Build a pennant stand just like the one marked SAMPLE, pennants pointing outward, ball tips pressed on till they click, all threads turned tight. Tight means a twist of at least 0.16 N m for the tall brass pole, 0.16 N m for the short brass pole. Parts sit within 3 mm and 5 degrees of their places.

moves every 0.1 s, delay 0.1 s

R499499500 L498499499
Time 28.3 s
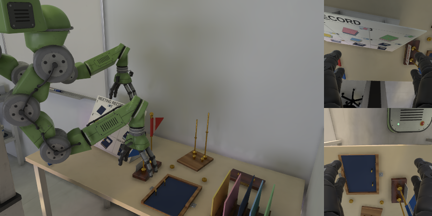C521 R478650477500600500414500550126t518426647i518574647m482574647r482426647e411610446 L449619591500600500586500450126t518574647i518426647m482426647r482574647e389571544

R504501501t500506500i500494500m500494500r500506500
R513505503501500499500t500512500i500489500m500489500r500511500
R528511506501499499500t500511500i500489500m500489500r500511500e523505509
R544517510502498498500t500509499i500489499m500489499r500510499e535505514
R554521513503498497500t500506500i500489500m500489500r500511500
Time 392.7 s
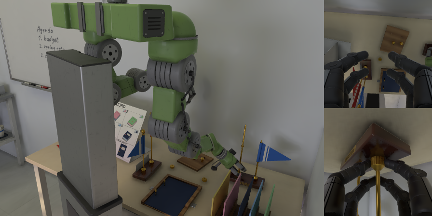C521 R602690529571569512484500599019t519482646i518517646m482503646r482494645e522613461 L531619586500600500588500453034t518525647i518475646m482475646r482525646e474577537

hold
hold
hold
hold
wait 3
R499498499500502500500
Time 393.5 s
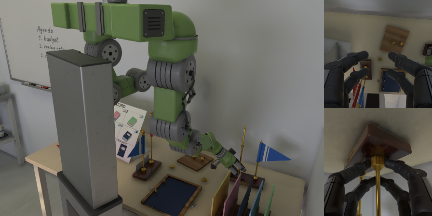C521 R602690529572569507490500599019t519482646i518517646m482503646r482494645e522613464 L531619586500600500588500453034t518525647i518475646m482475646r482525646e474577537

R499498499500505500500
R499498500500508500500
R499498500500510500500
R499497499500512500500
R499497499501512500500
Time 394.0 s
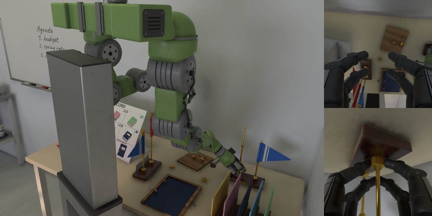C521 R602690529572569498502500600019t519483646i518517646m482503646r482494645e524611468 L531619586500600500588500453034t518525647i518475646m482475646r482525646e474577537

R499498500500509500500
R499497500500506500500
hold
hold
hold
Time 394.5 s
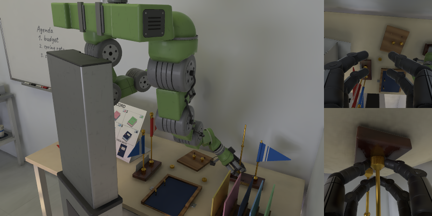C521 R602690529572569490514500599019t519482646i518517646m482503646r482494645e526609474 L531619586500600500588500453034t518525647i518475646m482475646r482525646e474577537

R499498499500503500500
R499498499501505500500
R499498500500508500500
R499498500500510500500
R499498500500512500500
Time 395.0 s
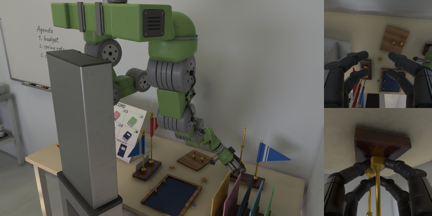C521 R602690528571569484522500597019t519482646i518517646m482503646r482494645e527607478 L531619586500600500588500453034t518525647i518475646m482475646r482525646e474577537

R499498500501512500500
R499498500501509500500
R499497499501507501500
hold
hold
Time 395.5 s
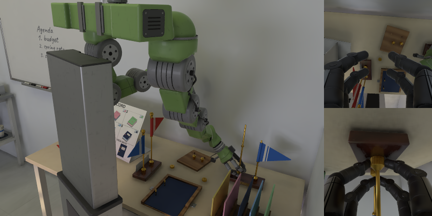C521 R602690528567569473538500593019t519482646i518517646m482503646r482494645e532601488 L531619586500600500588500453034t518525647i518475646m482475646r482525646e474577537

R499497499500500500500
hold
hold
R499498498
hold
hold
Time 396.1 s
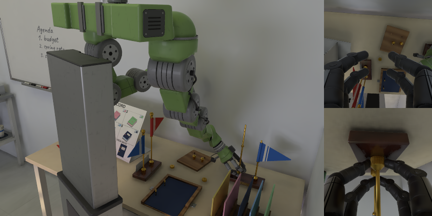C521 R602690528567569473538500593019t519482646i518517646m482503646r482494645e532600489 L531619586500600500588500453034t518525647i518475646m482475646r482525646e474577537

hold
R499498498
hold
Rm500467475r500532477
Rt500525487i500464480
Rt500524488i500466481m500469477r500530479
Rt500512495i500482493m500486491r500514492
Rt500499500i500499500m500503500r500497500
Ri500501500m500505500r500495500
Rt500499500i500501500m500505501r500495501
R499499498t500499499i500501499m500505500r500495500
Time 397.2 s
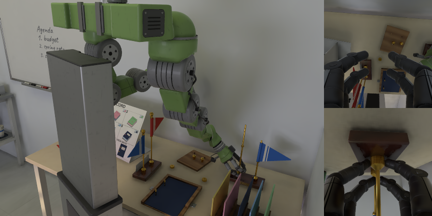C521 R602690528567569473538500593023t519480646i518519646m482507645r482490645e532600489 L530619586500600500588500453034t518525647i518475646m482475646r482525646e474577537

Rt500497499i500502499r500496500
Rt500492500i500508500m500513501r500487501
Ri500509501m500516501r500487501
Rt500497501i500505501
Rt500501500i500500501
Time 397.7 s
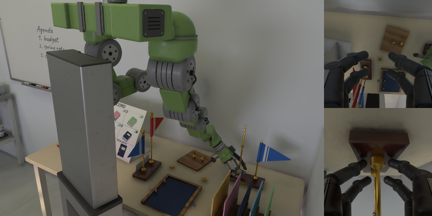C521 R602690528567569473538500592038t519473646i518527646m482521647r482477646e532600489 L531619586500600500588500453034t518525647i518475646m482475646r482525646e474577537

Rt500503500i500497500
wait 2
Rm500499500
Rr500501500
R499499499500498500500
R499498500500495500500
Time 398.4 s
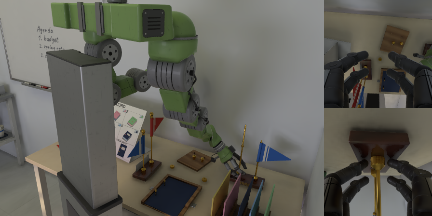C521 R602690528567569473538500593033t519476646i518525647m482525647r482475646e532600489 L531619586500600500588500453034t518525647i518475646m482475646r482525646e474577537

R499498500500491500500
R499499499500487500500
R499499498500484500500
R499499498501482499500
R499499499501482499500
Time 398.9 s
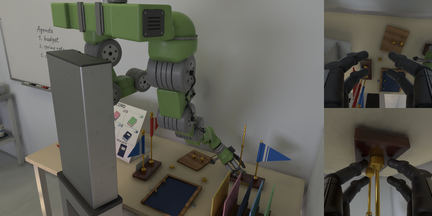C521 R602689529571570487518500598033t519476646i518525647m482525647r482475646e528607478 L530619586500600500588500453034t518525647i518475646m482475646r482525646e474577537

R499499499500482499500
R500499499500482500500
R500500499500482500500
R500500499500483500500
R499499499500483499500
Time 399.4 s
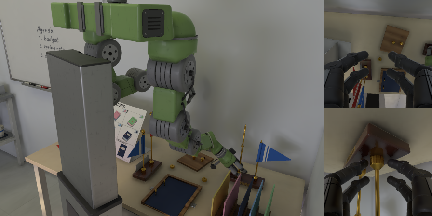C521 R602689529571570510486500599033t519476646i518525647m482525647r482475646e522612464 L531619586500600500588500453034t518525647i518475646m482475646r482525646e474577538

R499499499500486499500
R499499499501489500500
R499499500501493500500
hold
hold
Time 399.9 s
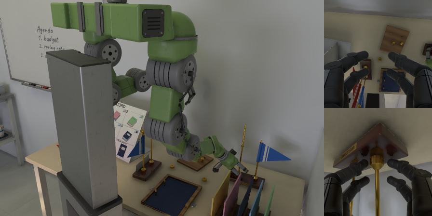C521 R601689530568569524467500594033t519476646i518525647m482525647r482475646e520613456 L531619586500600500588500453034t518525647i518475646m482475646r482525646e474577538

R500500499
hold
Rt500504500i500495500m500495500r500504500
hold
R500499499t500504500i500495500m500495500r500504500
Rt500501500i500495500m500495500r500504500
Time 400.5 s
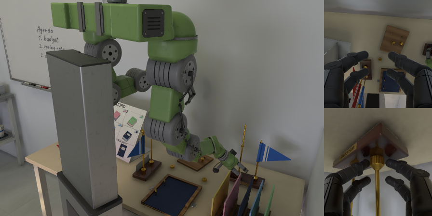C521 R602689530568569524467500594026t519479646i518521647m482521647r482478646e520614456 L531619586500600500588500453034t518525647i518475646m482475646r482525646e474577538

Rt500499500i500495500m500495500r500504500
Ri500499500m500495500r500504500
Rm500495500r500504500
Ri500501499m500495500r500504500
Rm500495500r500504500
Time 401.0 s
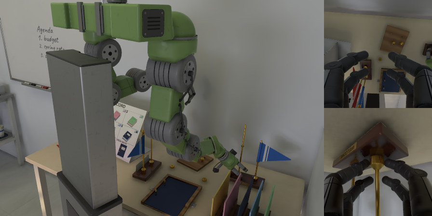C521 R602689530568569524467500594025t519478646i518519647m482514647r482484646e520614456 L531619586500600500588500453034t518525647i518475646m482475646r482525646e474577538

Rm500495500r500504500
Rm500495500r500504500
Rm500495500r500504500
Ri500501500m500495500r500504500
Rr500504500
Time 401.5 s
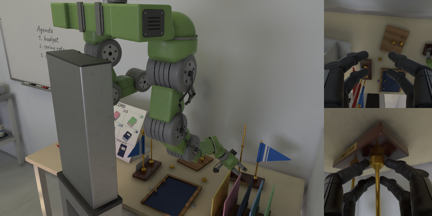C521 R602689530568569524467500594026t519478646i518520646m482507647r482489646e520614456 L531619586500600500588500453034t518525647i518475646m482475646r482525646e474577538

R499500499r500505500
Rr500505500
Rt500505499i500492498m500491496r500508497
Rt500516494i500477491m500476486r500521487
Rt500504500i500500501m500498499r500503499
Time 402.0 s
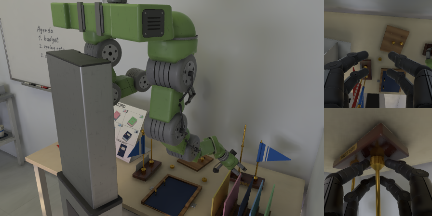C521 R602689530568569524467500594023t519480646i518519646m482505647r482493647e520614456 L531619586500600500588500453034t518525647i518475646m482475646r482525646e474577538

Rt500507498i500489497m500486494r500514494
Rt500517493i500476489m500473484r500527485
Rt500525487i500464479m500463473r500537474
Ri500465480
Rt500525488i500465480m500463473r500537474
hold
Rt499518493i500473488m500471482r500529483
Rt499511496i500482493m500479489r500521490
R500499500500501500500t499510497i500484494m500481490r500519491
R501499500500505500500t500513495i500480492m500477487r500523488
R500499500500508499500t500517493i500476489m500473484r500527484
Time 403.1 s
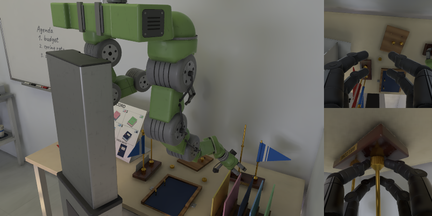C521 R601689530568569524467500594020t518481646i518517646m482504647r482494647e520614456 L530618586500600500588500453034t518525647i518475646m482475646r482525646e474577538

R500499499500510499500t500520492i500473487m500470481r500530482
R501499499500510500500t500522490i500470485m500467478r500533479
R501499499500507500500t500524488i500467482m500464474r500536475
Rt500525488i500465481m500463473r500537474
hold
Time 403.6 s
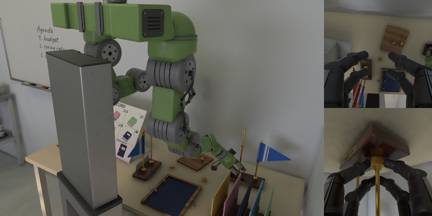C521 R601689529571569514481500598019t518482646i518517645m482504647r482495647e521613460 L530619586500600500588500453034t518525647i518475646m482475646r482525646e474577538

hold
R501499499500503500500
R501499500500506500500
R501499500500509500500
R501499500500512500500
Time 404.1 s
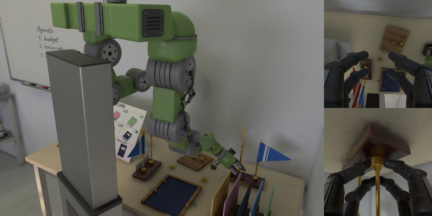C521 R602690529571569509487500599019t519482646i518517645m482504647r482495646e522613462 L530618586500600500588500453034t518525647i518475646m482475646r482525646e474577538

R501499499500514500500
R501499499500514500500
R500499499500512499500
R500498499500508499500
R501498499500505500500
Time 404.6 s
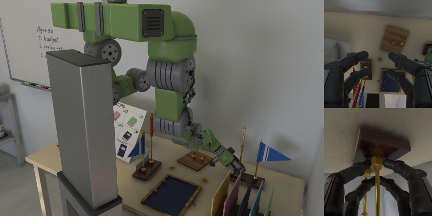C521 R601690529572569494509500600019t519482646i518516645m482504647r482495646e525610471 L530619586500600500588500453034t518525647i518475646m482475646r482525646e474577538

hold
hold
hold
R501499499501502500500
R501499499501505500500
R500499499500509499500
